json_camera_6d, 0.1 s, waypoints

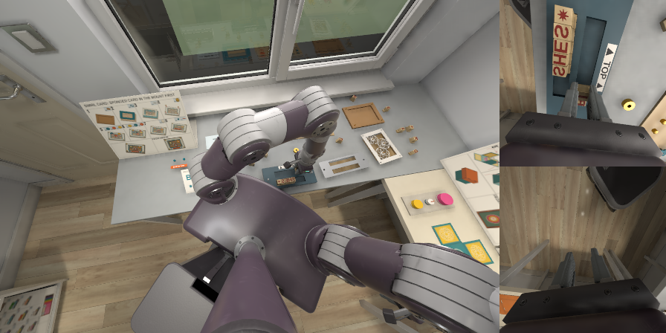R 452 418 574, 0 37 93, -50 -81 32, 32. L 237 15 827, -1 36 93, -16 -92 36, 21. Base. Camera 815, 0 -36 -93
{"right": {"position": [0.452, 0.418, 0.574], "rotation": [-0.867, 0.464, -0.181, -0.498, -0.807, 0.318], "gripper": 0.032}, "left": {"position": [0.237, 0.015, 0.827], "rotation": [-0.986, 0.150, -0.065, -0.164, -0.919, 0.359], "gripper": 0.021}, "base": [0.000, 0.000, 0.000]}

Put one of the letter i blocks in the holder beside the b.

{"right": {"position": [0.452, 0.418, 0.574], "rotation": [-0.866, 0.466, -0.181, -0.500, -0.807, 0.315], "gripper": 0.032}, "left": {"position": [0.238, 0.017, 0.831], "rotation": [-0.987, 0.148, -0.063, -0.161, -0.918, 0.362], "gripper": 0.000}, "base": [0.000, 0.000, 0.000]}
